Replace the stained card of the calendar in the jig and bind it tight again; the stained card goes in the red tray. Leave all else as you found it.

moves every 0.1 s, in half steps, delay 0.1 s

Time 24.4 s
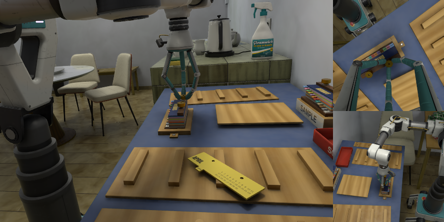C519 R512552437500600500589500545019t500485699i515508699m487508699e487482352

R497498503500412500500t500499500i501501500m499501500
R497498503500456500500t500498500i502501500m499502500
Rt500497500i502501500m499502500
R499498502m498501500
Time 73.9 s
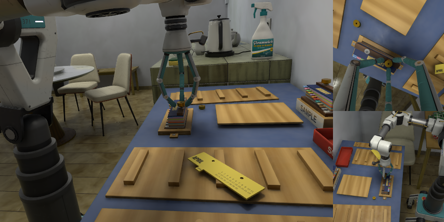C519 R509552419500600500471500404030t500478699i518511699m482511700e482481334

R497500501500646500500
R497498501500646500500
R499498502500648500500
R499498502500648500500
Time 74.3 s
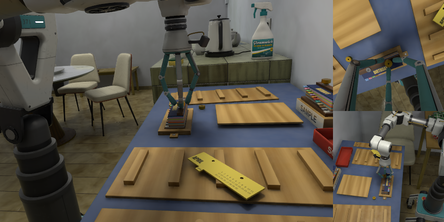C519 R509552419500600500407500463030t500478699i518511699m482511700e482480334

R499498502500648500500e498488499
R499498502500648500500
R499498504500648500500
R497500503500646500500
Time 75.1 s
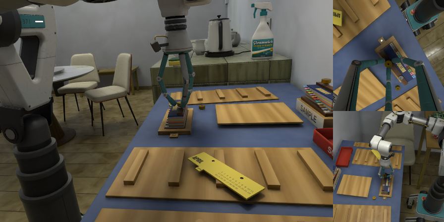C519 R509552419500600500484500599023t500482699i516509699m485509700e482476334

R499498504500550500500t500501500i500499500m502498499
R499498502500516500500t500504498i494497498m507495497
Rt500509497i489494496m512492495
Rt500511496i486493494m514491494
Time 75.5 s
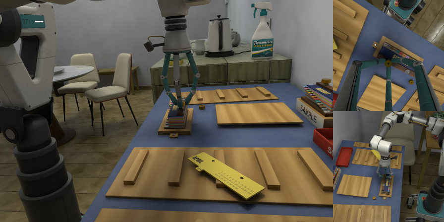C519 R509552419500600500516500599020t500484699i515508699m487508700e482475335

Ri486493495
R499498504500478500500
R499496504500430500500
R499496502500386500500i488493495
R499498502500362500500e501506498
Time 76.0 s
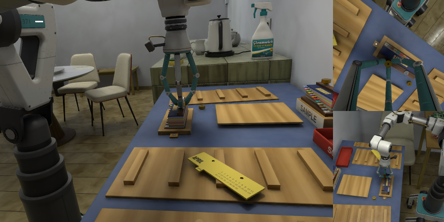C519 R509552419500600500502500600018t500484699i513508699m487507699e482476334

R497498501500356500500
R497498501498354499500
R499496504498352499500
R499496504500352500500
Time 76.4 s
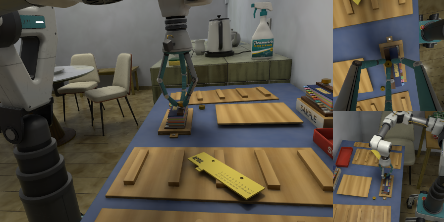C519 R509552419500600500426500567018t500484699i513508699m487507699e482477334

R499498504500352500500
R497498501500352500500
R497498501500352500500
R499496502500352500500
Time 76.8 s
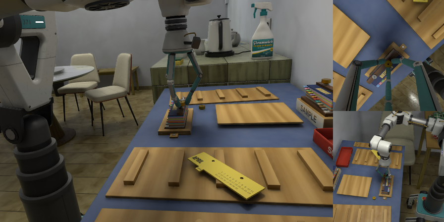C519 R509552419500600500401500484018t500484699i513508699m487507699e482479334

R499498502500352500500
R499498502501352498500
R497498503501354498500i489492496m515493495
R497498503500354500500
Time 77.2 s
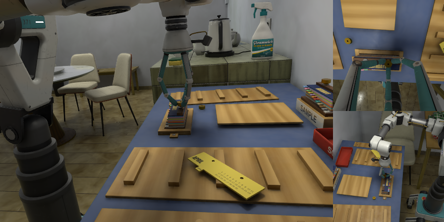C519 R509552419500600500451500413018t500485699i513508698m486507699e482481334

R499498504500352500500
R499498502500352500500e500500500
R499498502500352500500
R497496501500352500500
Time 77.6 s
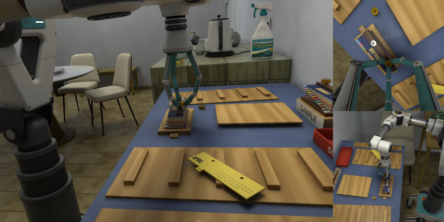C519 R509552419500600500537500407018t500485699i513508699m487508699e482482334

R497496501500352500500
R499498502500352500500
R499498502500352500500
R499498502500352500500i487493495
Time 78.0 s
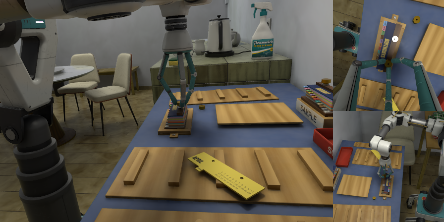C519 R509552419500600500596500472018t500485699i514508699m487508699e482482334

R499496504500354500500t500505498i493496497m508495497
R497496501500354500500t500501500i499500500m501500500
R497496503500376500500t500499500i501500500m499501500
R497498501500422500500t500499500i502500500m499501500
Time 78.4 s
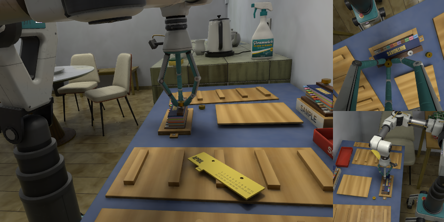C519 R509552419500600500582500557019t500484699i514508699m486508700e483483334

Rt500498500i502501500m499501500
R499500502500490500500t500498500i503501500m499501500
Rt500498500i502501500m498501500
Ri502501500m497502500
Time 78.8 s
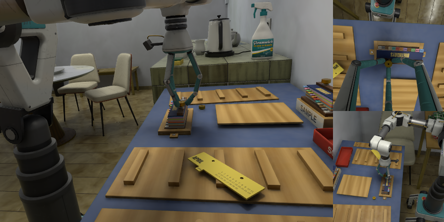C519 R509552419500600500558500581024t500481699i516509699m484509700e483484334

Rt500499500
R499498504498522499500t500498500i501501500
R499498504498568499500
R499498504500610500500
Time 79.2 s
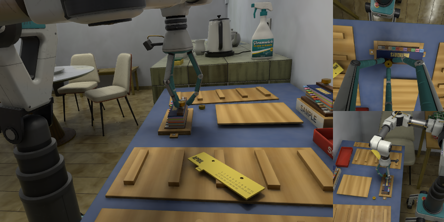C519 R509552419500600500560500580029t500480699i518510699m481511700e483484334

R497498501500632500500t500500501
R497498501500640500500e498492495
R499498502500642500500
R499498502500642500500
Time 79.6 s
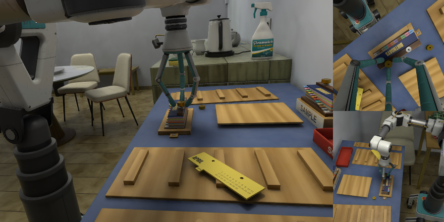C519 R509552419500600500598500520030t500479700i518510699m481511700e483483334

R499498502500642500500
R499498502500642500500
R499498502498642499500
R499498502498642499500
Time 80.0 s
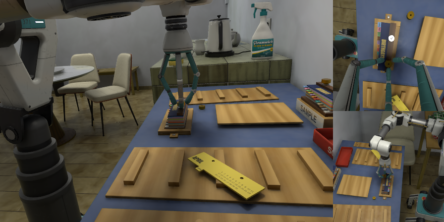C519 R509552419499600500579501438030t500479700i518510699m481511700e482482334

R497498501500642500500
R497498503501642498500
R497498503500642500500
R499498504500642500500
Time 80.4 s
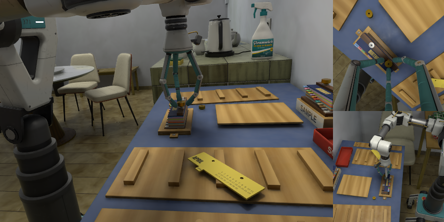C519 R509552419500600500504500400030t500479700i518510699m481511700e482481334

R499498502500642500500e498490499
R499498502500642500500
R499498502500642500500
R499500504500642500500
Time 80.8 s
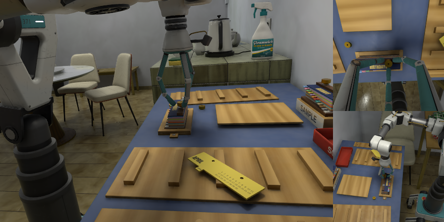C519 R509552419500600500427500432030t500479700i518510699m481511700e482480334

R499498502500642500500
R497498501500642500500
R497498501500642500500
R499498502500644500500t500506500i496498501m505497500
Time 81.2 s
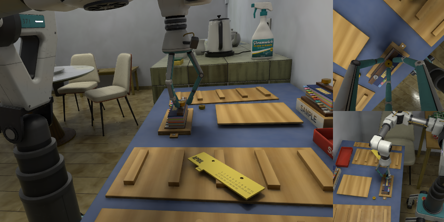C519 R509552419500600501401500512030t500479700i518510699m481511700e482479334

R499498504499644502500e499486502
R499498504499620502500t500506499i496498500m505497499
R499498504500574500500t500502499
R499498502500532500500t500506498i492496497m507496497
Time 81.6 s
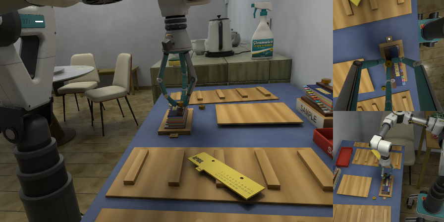C519 R509552419500600500443500582021t500484700i516509700m486509700e482476334

Rt500510497i487493495m511492496
Ri487493495m511492496
hold
R497498501500478500500t500510497m510492496
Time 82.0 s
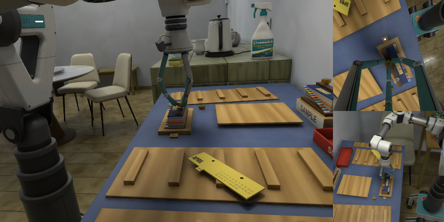C519 R509552419500600500455500589018t500485699i514508699m488508699e482476334

R497498501498434499500
R499498502498392499500i487492495
R499496504500368500500i488491495m512493495
R499496504500360500500t500511496i489490495m513493495
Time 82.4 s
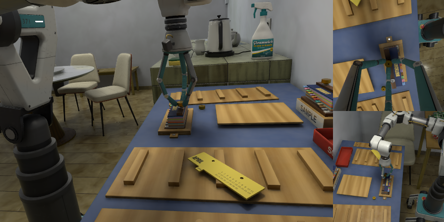C519 R509552419500600500429500570018t500485699i513509699m487507699e482477334

R497498501500358500500
R497498501500358500500
R497498501500358500500
R499498502500358500500
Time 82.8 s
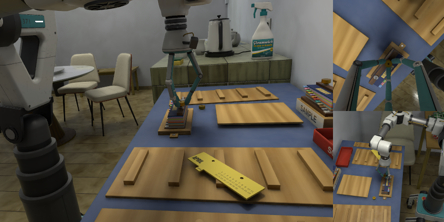C519 R509552419500600500400500492018t500485699i513509699m487508699e482479334

R499498502500358500500
R499498504500358500500
R499496504501358498500
R499496504501358498500
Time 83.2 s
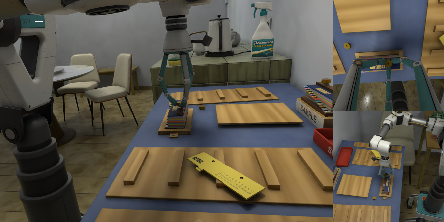C519 R509552419499600500441500419018t500485699i513509699m487508699e482481334

R497496501500358500500t500510497i489489495
R499498502500358500500
R499498502500358500500
R499498502500358500500
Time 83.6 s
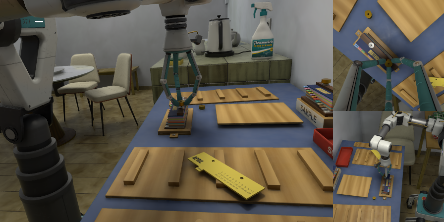C519 R509552419500600500523500403018t500485699i514508699m488508699e482482334

R499498502500358500500
R499498504500358500500i487492495m511491496
R497498503500358500500
R497498503500358500500e499498496
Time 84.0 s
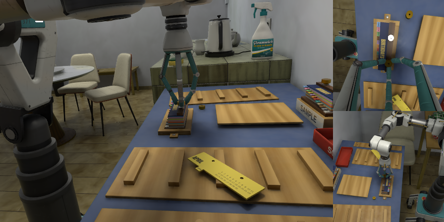C519 R509552419500600500589500454018t500485699i514507699m488508699e482483334

R497498501500358500500
R499498502500360500500
R499498502500360500500
R499498504500380500500
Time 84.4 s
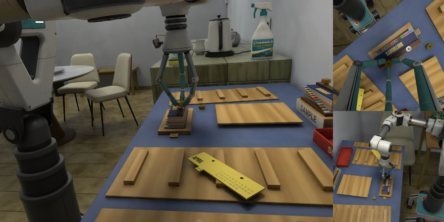C519 R509552419500600500593500538018t500485699i514508699m488508699e482483334

R499498504500424500500
hold
hold
R497498501
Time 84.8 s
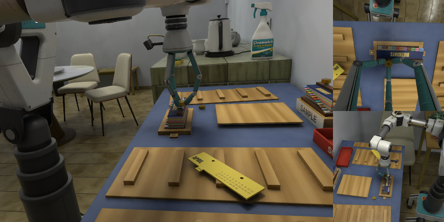C519 R509552419500600500560500580018t500485699i514508699m488508699e483483334

hold
R497496501
R499492502i488490495m511490495
R499488502
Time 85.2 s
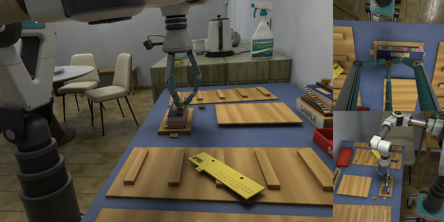C519 R509552419499600500560500580018t500485699i514508699m488508699e483483334

hold
hold
hold
R497488501
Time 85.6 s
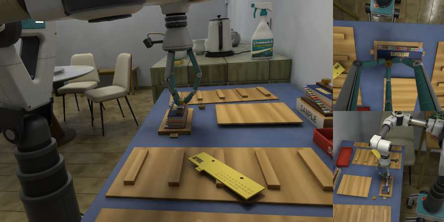C519 R509550419499600500560500580018t500484699i514508699m488507699e483483334

R500480500
R505476493501504498500
R513478481500508500500
R526486462500516500500
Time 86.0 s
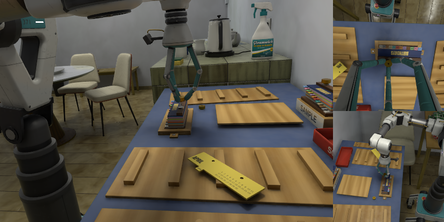C519 R510548418500600500561500580018t500484699i514508699m488507699e482482334

R538492446500524500500
R546500429498530499500
R550506424498534499500
R542524434498536499500
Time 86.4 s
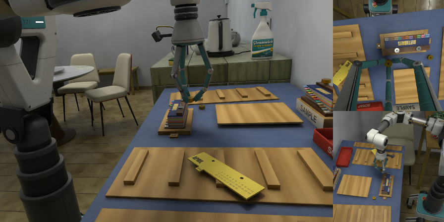C519 R517547408500600500572500570018t500484699i514508699m488507699e480481328

R532542452500538500500
R517566474500538500500
R508580490501538498500
R503582499499534497500
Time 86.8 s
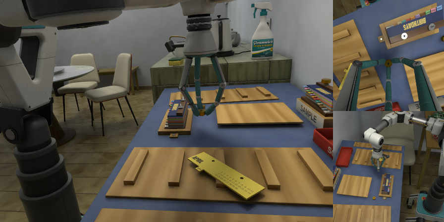C519 R522555399499600500586500552018t500484699i514508699m488507699e477485323

R499570502498528499500
R499550502
R497532503500508500500
R497516501
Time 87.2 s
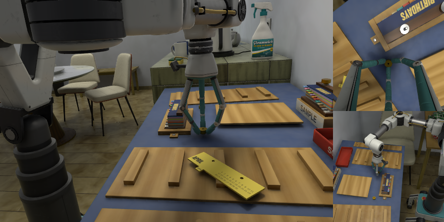C519 R522567399500600500592501538018t500484699i514508699m488507699e477491323

hold
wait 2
Rt500508498i491493497m508493497
R499498502t500503499i497498499m503498499
Rt500499500i501500500m499500500
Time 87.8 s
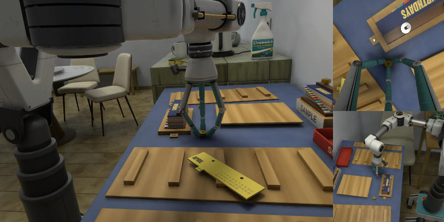C519 R522569399500600500593500537018t500484699i514508699m487507699e477493322

Rt500499500i501501500m499501500
R499494504t500498500i501501500m498501500
R499478504t500498500i502501500m498501500
R499456502500504500500
R499428502500516500500t500493500i506504500m493504500
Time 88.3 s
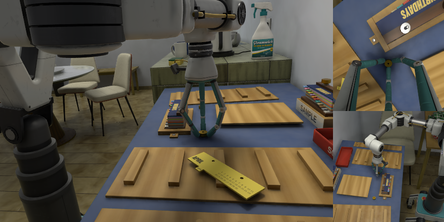C519 R522568399500600500593500537024t500481699i516509699m485509699e477492323

R497408501500530500500t500498500i502501500m497501500
R495402507500538500500t500494500i506503500m493503500
R493412514500540500500t500498500i502501500m497501500
R483438536500536500500t500492500i507504500m493504500
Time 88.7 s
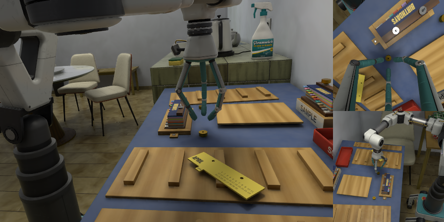C519 R522554399500600500597500524034t500477700i520511700m480511699e477485322

R474464557500532500500t500498500i502502500m498502500e515476535
R462488584500530500500t500494500i506504500m495504500
R454500602500530500500t500498500i502501500m498501500
R450508607500528500500t500492500i506504500m493504500
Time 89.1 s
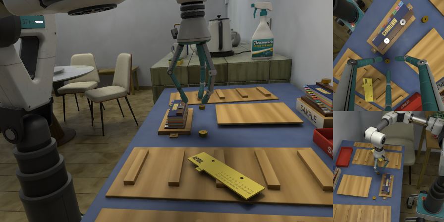C519 R519546407500600500600500503047t500471700i526515700m474515699e480480328

R453510598500526500500t500498500i502501500m498501500
R463508574500520500500t500493500i506503500m494503500
R476504551500514500500t500491500i508505500m492505500
R487500525t500491500
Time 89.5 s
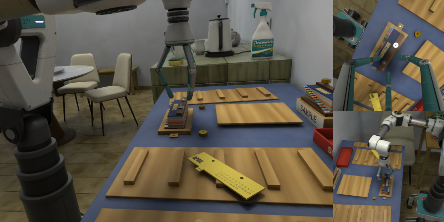C519 R511548424500600500599500487058t500464700i531518700m469518699e484480340

R494498511
R497498503
Ri501500500
hold
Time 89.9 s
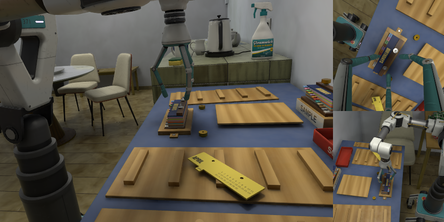C519 R509548427500600500599500484076t500456700i538522700m462522699e485480342

R499500502
R499506502
R499516502
R499532502
R499544502
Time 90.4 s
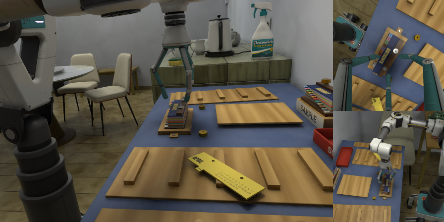C519 R509550427500600500599500484076t500456700i538522700m462522699e485481342

R499548502
R499546504t500501500i499499500m501499500
R499536504t500506499i493496499m507496499
R499524504t500501500i499500500m500499500
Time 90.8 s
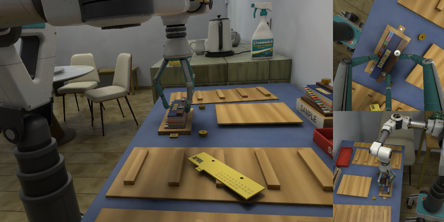C519 R509558427500600500599500484074t500456700i538522700m462522699e485485342

Ri501501500m499501500
R497504501m497502501
hold
hold
hold
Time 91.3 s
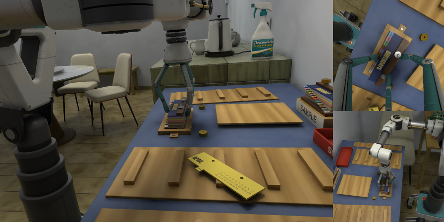C519 R509561427500600500599500484073t500457700i537522699m463522700e485487342

hold
Rt500503500i498499500m502498500
Rt500508500i493496500m507496500
Rt500501500i499499500m501499500
Rt500505499i494496499m506496499
Rt500505499i494496499m506496499
hold
